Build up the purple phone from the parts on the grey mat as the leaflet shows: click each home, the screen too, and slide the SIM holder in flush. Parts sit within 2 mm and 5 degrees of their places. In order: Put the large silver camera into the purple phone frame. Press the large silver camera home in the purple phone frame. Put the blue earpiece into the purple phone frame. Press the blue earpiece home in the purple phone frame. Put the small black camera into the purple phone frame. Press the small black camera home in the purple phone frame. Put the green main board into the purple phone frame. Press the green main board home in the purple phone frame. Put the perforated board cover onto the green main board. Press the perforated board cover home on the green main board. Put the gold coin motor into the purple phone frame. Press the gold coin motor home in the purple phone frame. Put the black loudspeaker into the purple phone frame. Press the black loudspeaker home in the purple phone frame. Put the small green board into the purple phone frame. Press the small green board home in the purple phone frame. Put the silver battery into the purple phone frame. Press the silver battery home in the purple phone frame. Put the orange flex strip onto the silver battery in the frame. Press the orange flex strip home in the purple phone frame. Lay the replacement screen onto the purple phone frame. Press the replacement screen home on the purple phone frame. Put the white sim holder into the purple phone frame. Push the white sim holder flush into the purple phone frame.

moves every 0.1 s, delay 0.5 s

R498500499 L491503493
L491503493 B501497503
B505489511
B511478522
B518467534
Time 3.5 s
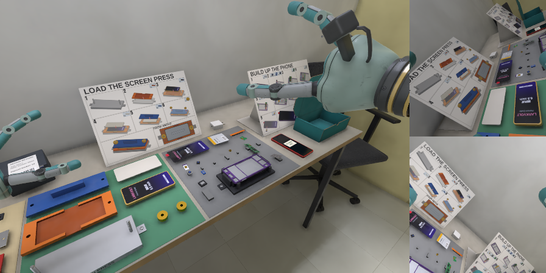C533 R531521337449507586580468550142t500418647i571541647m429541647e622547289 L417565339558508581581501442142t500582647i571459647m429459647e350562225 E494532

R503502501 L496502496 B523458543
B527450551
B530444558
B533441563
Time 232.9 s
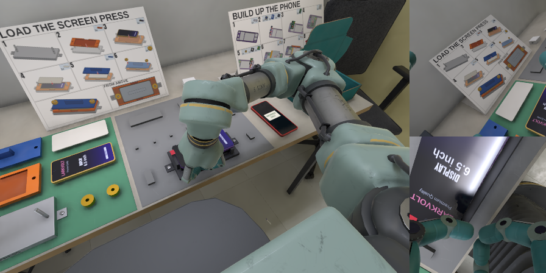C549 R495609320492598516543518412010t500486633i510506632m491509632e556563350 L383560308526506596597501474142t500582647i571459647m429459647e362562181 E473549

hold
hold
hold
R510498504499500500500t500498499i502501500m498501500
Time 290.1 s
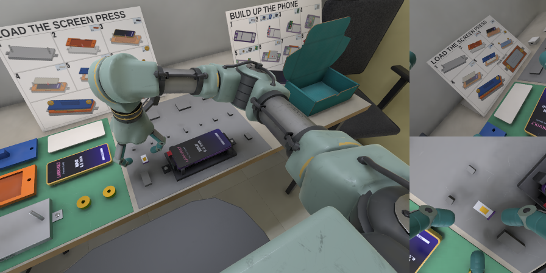C549 R454608333485599507559514420068t500459644i536521645m463521645e527573347 L383560308525506597597501474142t500582647i571459647m429459647e363562181 E473549

R499505499498492505500
R500502499499496503500
hold
hold
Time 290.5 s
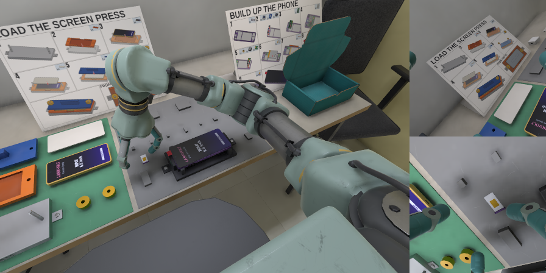C549 R451608332474596490577514438073t500456647i539522647m461523647e529584344 L383560307525506597597501474142t500582647i571459647m429459647e363562180 E473549

hold
R501504499
R501508499
R500511498
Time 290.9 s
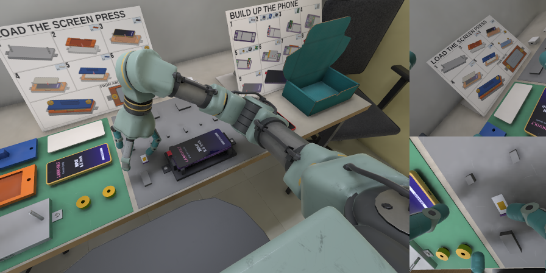C549 R450610331470594485582517445074t500455647i539522647m461523647e530588342 L383560307525506597597501474142t500582647i571459647m429459647e363562180 E473549

R499509498e496512493
R497506497
R495502496
R493500495
R493500495
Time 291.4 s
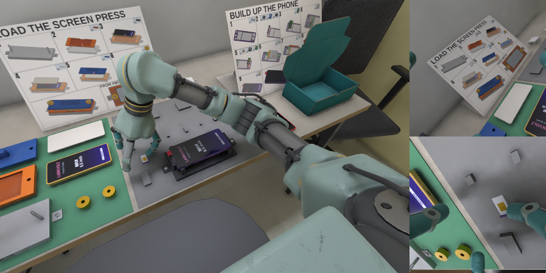C549 R450612331470594484582517445074t500455647i539522647m461523647e530590341 L383560307525506597597501474142t500582647i571459647m429459647e363562181 E473549

R493500495i501501500
R493500495
hold
hold
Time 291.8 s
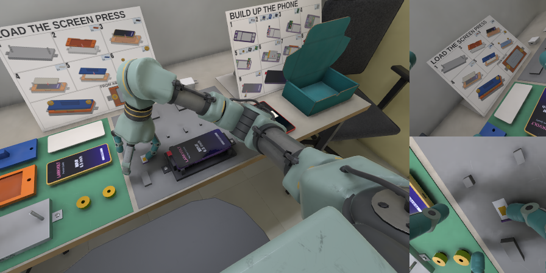C549 R449614330470594485582517445073t500455647i539522647m461523647e528592340 L383560308525506597597501474142t500582647i571459647m429459647e362562181 E473549

hold
hold
hold
R503496500501504498500t500504496i497498497m504498496
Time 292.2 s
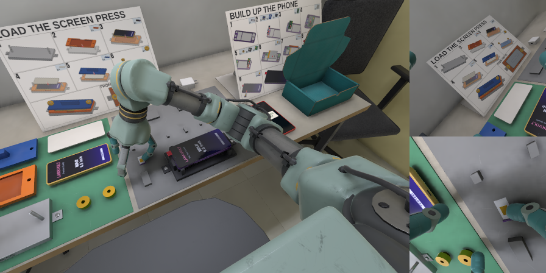C549 R446614329470594485582517445074t500455647i539523646m461523647e526592339 L383560308525506597597501474142t500582647i571459647m429459647e362562181 E473549

R504493500502509495500t500509491i490494488m510494487
R507491502504515492500t500512488i488493487m511494487
R509492502506519491500t500512490i490494490m509494491
R511495503508523490500t500508494i491495496m509495496
R511497503510525490500i491495499m509495499
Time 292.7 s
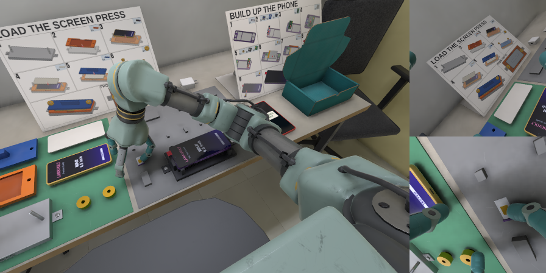C549 R446614329470594485582517445074t500455647i539523646m461522646e525591340 L383560308525506597597501474142t500582647i571459647m429459647e362562181 E473549

R510498503510524490500t500503499i495497499m505497499e492470508
R509499503510522492500t500504500i495497500m504497500
R508499502508518494500t500506500m503498500
R507500502507515495500t500502500i499500500m501500500
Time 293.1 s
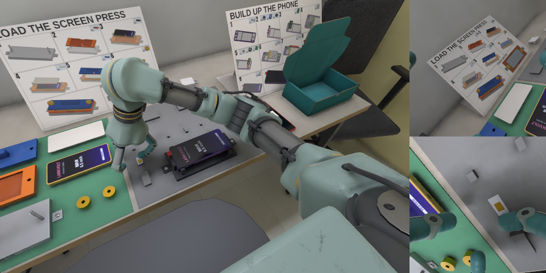C549 R448612330477597493573513433045t500470634i526515633m474515633e525582343 L383560307525506597597501474142t500582647i571459647m429459647e363562181 E473549

Rt500506497i494496496m507496496
R503499500502505498500t500502500i499500500m501500500
Rt500503498i494497497m505497497
Rt500507497i490494494m510494494
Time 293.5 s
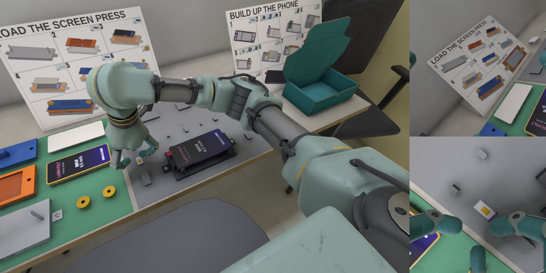C549 R451612331487599509555515418030t500475633i519511633m481511633e523573346 L383560308525506597597501474142t500582647i571459647m429459647e363562181 E473549

Rt500500501i502501501m498501501
hold
R502502500
R502509500501501501500m496502502
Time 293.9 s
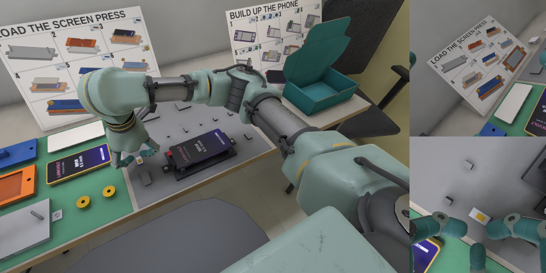C549 R453612332492599515546517413021t500480631i515509631m485509631e522569346 L383560308525506597597501474142t500582647i571459647m429459647e363562181 E473549

R502516500
R502520500
R502519500
R502516500
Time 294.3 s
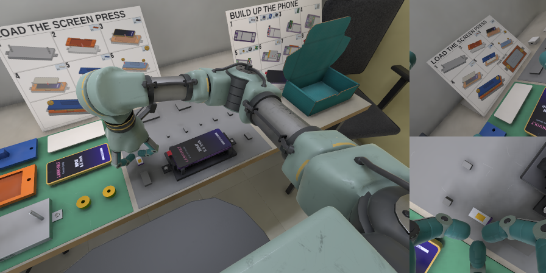C549 R453612332492599515546517413020t500481632i515509631m485509631e522569346 L383560307525506597597501474142t500582647i571459647m429459647e363562181 E473549

R501511499
hold
hold
hold
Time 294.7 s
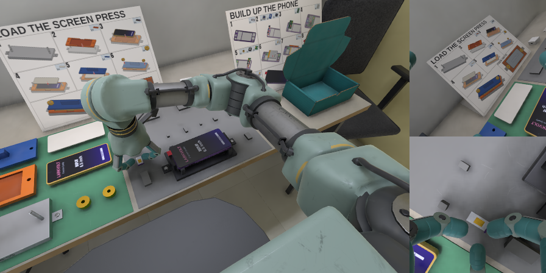C549 R453617332492598516545518413024t500480632i517510632m483510632e523574345 L383560307525506597597501474142t500582647i571459647m429459647e363562181 E473549

Rt500505500i497498500m503498500
R501501500
Rt500505500i496498501m504498501
Rt500499500i499500500m501500500
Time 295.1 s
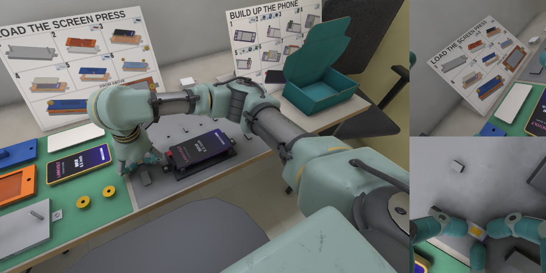C549 R453621332492598516545518413024t500480632i517510632m483510632e523577345 L383560308525506597597501474142t500582647i571459647m429459647e362562181 E473549

Rt500500499i496499498m503499498
Rt500502498i494497496m506497496
hold
Ri494498497m506498497
